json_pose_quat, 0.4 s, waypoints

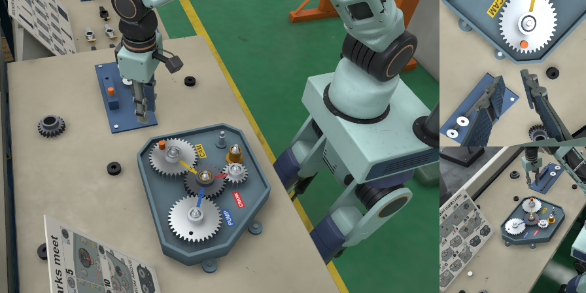R 477 -155 130, -1 0 -100, 57 82 -1, 32. Base. Camera 605 551 828, -27 -60 -75, -94 34 7
{"arm": {"position": [0.477, -0.155, 0.130], "rotation": [0.003, -0.297, -0.955, 0.003], "gripper": 0.032}, "base": [0.000, 0.000, 0.000]}

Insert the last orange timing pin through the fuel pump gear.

{"arm": {"position": [0.527, -0.303, 0.118], "rotation": [0.003, -0.074, -0.997, 0.002]}}
